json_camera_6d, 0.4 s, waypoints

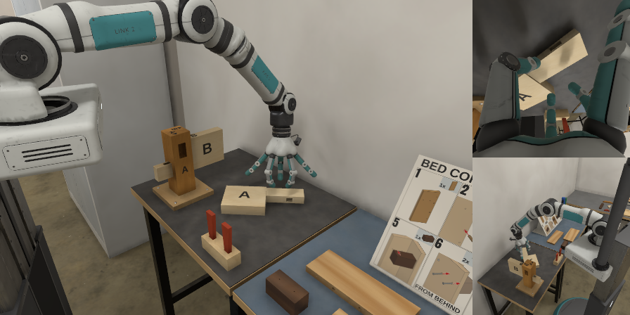R 146 76 1102, 1 97 24, -12 24 -96, 67, tips 0 -42 147, 112 -36 130, 24 34 147, -24 33 147, -111 -36 131. Base. Camera 1434, -4 -90 -44
{"arm": {"position": [0.146, 0.076, 1.102], "rotation": [0.992, 0.021, -0.122, -0.123, 0.235, -0.964], "gripper": 0.067, "thumb": [0.000, -0.042, 0.147], "index": [0.112, -0.036, 0.130], "middle": [0.024, 0.034, 0.147], "ring": [-0.024, 0.033, 0.147], "little": [-0.111, -0.036, 0.131]}, "base": [0.000, 0.000, 0.000]}

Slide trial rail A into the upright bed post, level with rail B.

{"arm": {"position": [0.147, 0.120, 1.122], "rotation": [0.991, 0.026, -0.129, -0.132, 0.233, -0.964], "gripper": 0.068, "thumb": [0.000, -0.042, 0.147], "index": [0.114, -0.037, 0.129], "middle": [0.024, 0.033, 0.146], "ring": [-0.024, 0.033, 0.147], "little": [-0.114, -0.037, 0.128]}, "base": [0.000, 0.000, 0.000]}
